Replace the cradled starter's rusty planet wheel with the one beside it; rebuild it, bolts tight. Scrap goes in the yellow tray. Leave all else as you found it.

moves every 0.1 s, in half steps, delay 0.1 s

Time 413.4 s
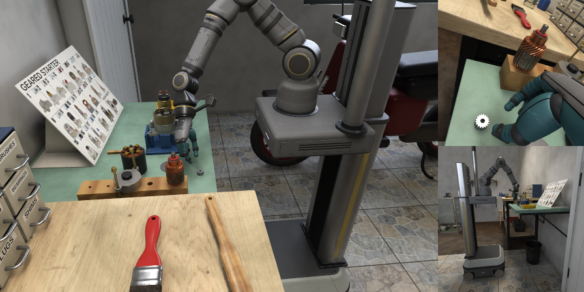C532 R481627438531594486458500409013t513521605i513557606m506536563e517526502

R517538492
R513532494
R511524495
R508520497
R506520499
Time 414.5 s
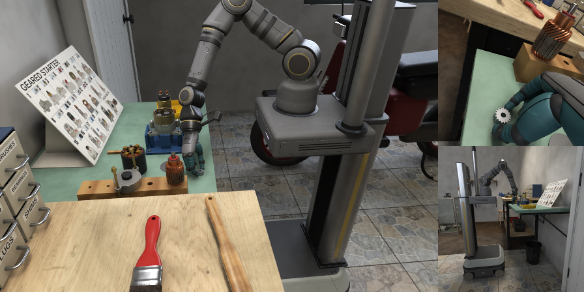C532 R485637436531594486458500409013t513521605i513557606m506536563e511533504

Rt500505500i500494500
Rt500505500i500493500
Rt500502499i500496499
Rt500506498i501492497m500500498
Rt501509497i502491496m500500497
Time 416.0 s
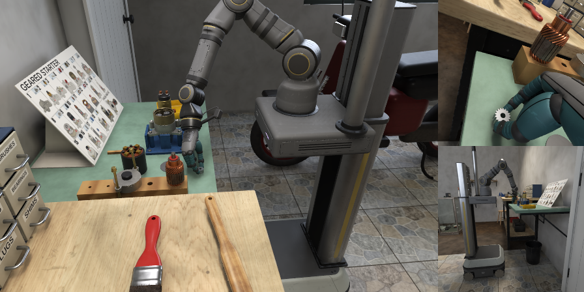C532 R485635436531594486458500409006t513525605i513552606m506537555e513531504

R500434502
R500410502m500501499
R497396506
R486392516500502498500
R476400533500506498500
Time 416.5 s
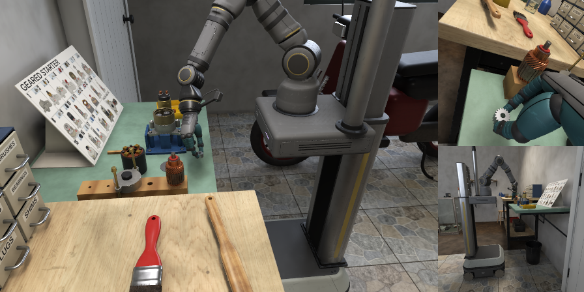C532 R485619436531594486458500409007t513525605i514552606m506537553e523520501

R461422554500518500500
R451448571498530500500
R439472585498538500500
R432488594500540500500
R430496598500540500500
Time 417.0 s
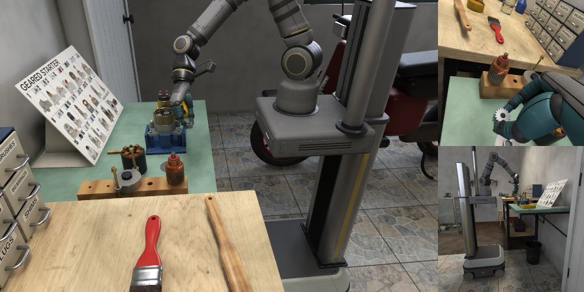C532 R476603448528594481444500417007t513525605i514552606m506538553e534513500

R430500598500540500500
R430500598500538500500
R434500593500536500500
R444500576500530500500
R459500557500524500500
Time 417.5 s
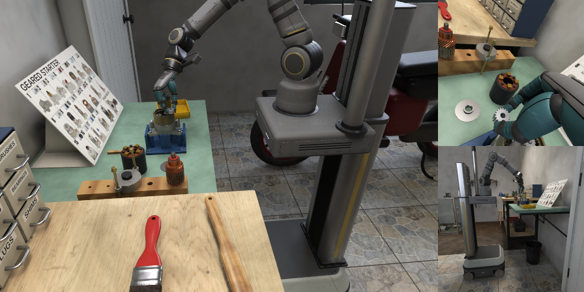C532 R460603470521594473422500438007t513525605i514552606m506538553e533515506

R476502533
hold
R498500504
R500498500502500500500
hold
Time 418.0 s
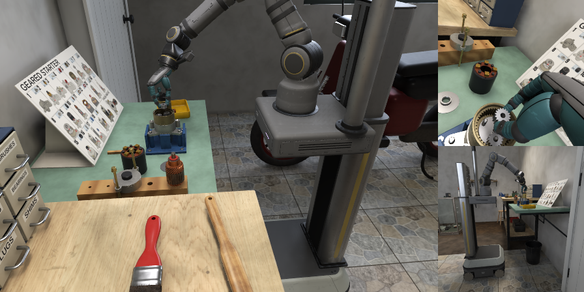C532 R455603478518594471416500446007t513525605i514552606m506538553e532516508

hold
R503506494
R506514487
R508520483
R508520483t502509497i501491497
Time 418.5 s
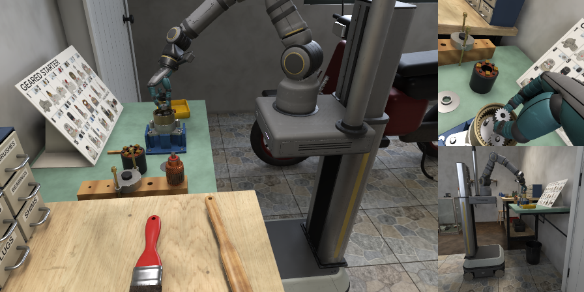C532 R455604477518594471415500447007t513525605i514552606m506538553e532516507

R505518489
R503516492
R500514496
R500512498
R500510500
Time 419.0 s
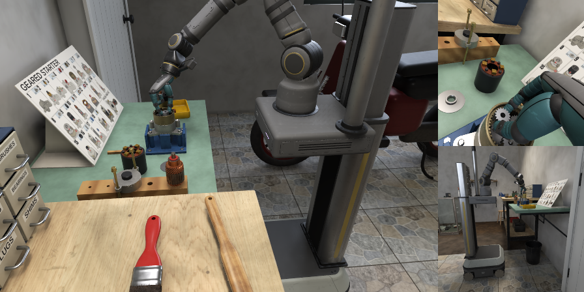C532 R456608474518594471415500447007t514525604i513551606m506538553e530517508

R500510500
R500510502
R500512500
R500512500
R500510500
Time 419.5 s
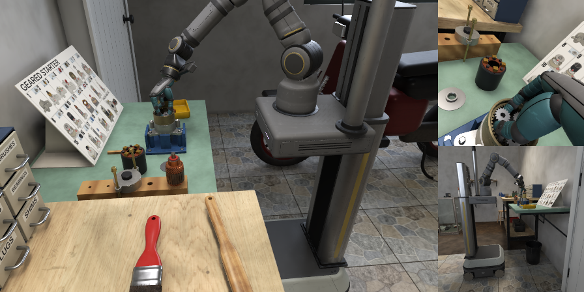C532 R456611474518594471415500447007t514525604i513552606m506538553e529518509

R500506500
hold
R500502500
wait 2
Rt501507498i501493498
Rt500502500i500498500
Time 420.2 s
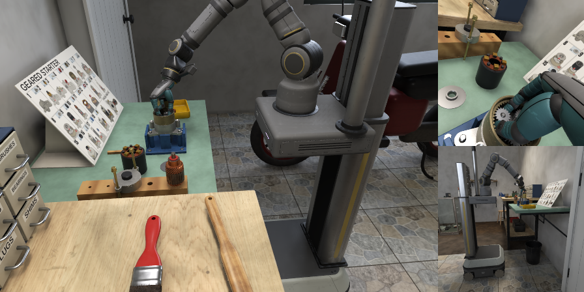C532 R456612474518594471416500447006t513525604i513552606m506538553e528519510

Rt500499500i500501500
Rt500498500i500501500
Ri500502500
Ri500502500
R500498500t501497500i500503500
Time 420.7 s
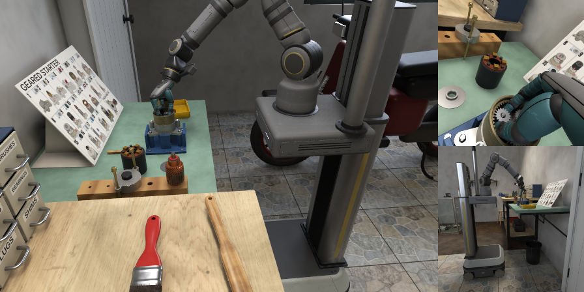C532 R456612474518594471416500447008t513525604i513552606m506538553e528519510

R498492502t501496500i500504500
R496484503
R495478505t501496501i499504500
R495476507t501495501i499505500
R495476507500504500500t500491500i499510499m500499504
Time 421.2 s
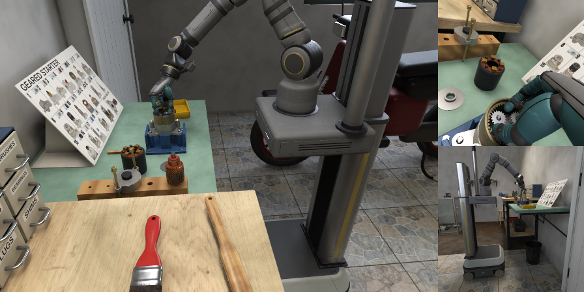C532 R456609475518594471416500446013t513521604i513556605m506538553e529518509

R495476507504510500500t500488500i500513500m500500505
R497478506510528501500t499484500i500516500
R500478504516544502500t499482500i500517500m499500505
R502480502520556500500t499481499i500518499m499500504
R502480500522558501500t500485499i500514499m499499504
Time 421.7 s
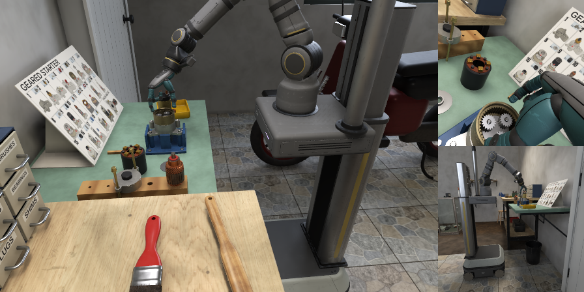C532 R455604476512596475407503464042t513502605i512577605m505537559e534514504

R502480500522556501500t500492499m500500502
R502480500520554502500
R500480500518552502500
R500482498518550502500
R498482498518550502500
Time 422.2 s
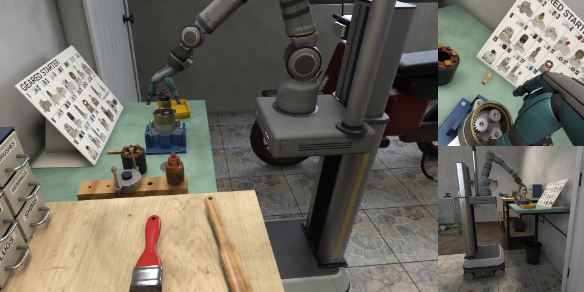C532 R455600477504599487400505507059t512491604i512588604m505537562e543508489

R498480500520554500500
R496480502520552502500
R496486503514536502500
R498494502508516503500
hold
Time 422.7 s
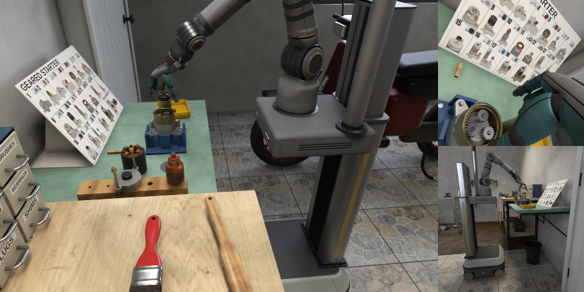C532 R455596477500600499409500541059t512491604i512588604m505537562e546508480

R500500502
hold
hold
Ri500501500
Rt500499500
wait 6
R504504480500498500500t500505501i500496501
R509506459500496500500t500509500i500491498
R513508441500494500500t500512495i500488492
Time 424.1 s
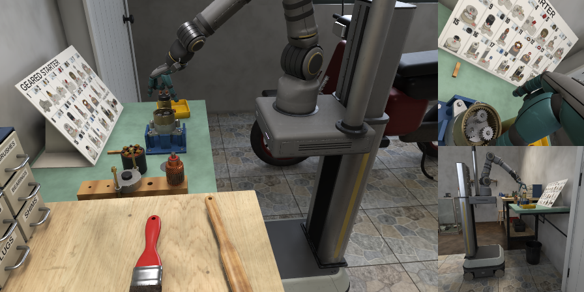C532 R455597476500600500409500541059t512490603i512587605m505537562e546508480

R514510437500494500500t500510494i500490490
R514512437500494500500t501507494i501491487
R512514437498494500500t501501493i501490493
R511518443498494500500i501490496
R510524449500494498500i500497499
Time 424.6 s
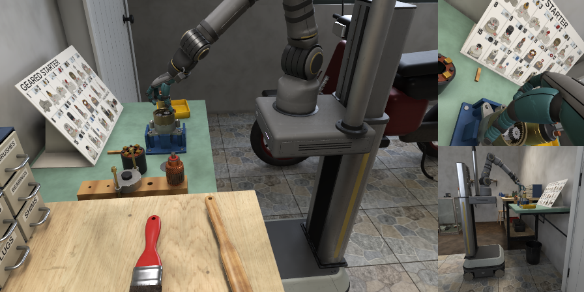C532 R458599462500600500407499537030t515510605i513568593m505537562e546508476

R512532453500494498500t498498487i500496499
R509538459500494500500t499505492
R509546463498494500500t500511495i500498500
R506554468498494500500t500501500i500497499
R505562474500492500500t500497500i500500501
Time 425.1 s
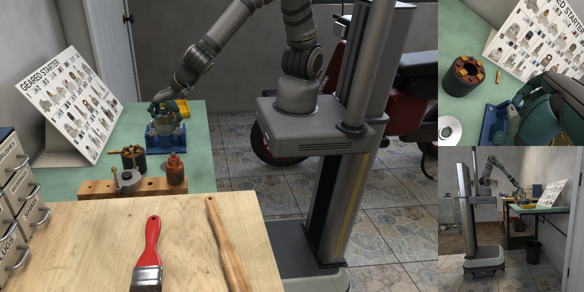C532 R461607451500600500405500532025t513511592i514562591m505537562e543511470

R504566480500492500500t500502499i500501500
R504570484500494500500t500502498i500499500
R504570486500494500500t500506498i500496499m500500499
R503564488500494500500t501502499i500500499m500500501
R503552490t500501500i500501500m500500501
